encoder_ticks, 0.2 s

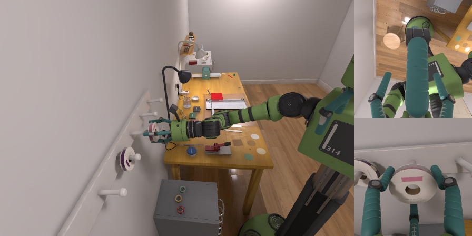R joints 28 56 -12 118 -9 -85 -150, 554 -502 1309, 70 -70 -12, -58 -66 47, 74. L joints 152 1 -106 62 152 -108 63, 348 -31 1489, 0 0 -100, 0 -100 0, 102. Torso joints 887. Camera 760 -10 1731, -46 -68 -57, -79 61 -8
2368,2680,1911,3390,1946,1085,339,74,3779,2060,844,2759,3772,819,2760,102,887

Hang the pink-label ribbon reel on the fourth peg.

2374,2679,1909,3377,1947,1094,338,73,3779,2060,843,2759,3772,819,2760,102,887
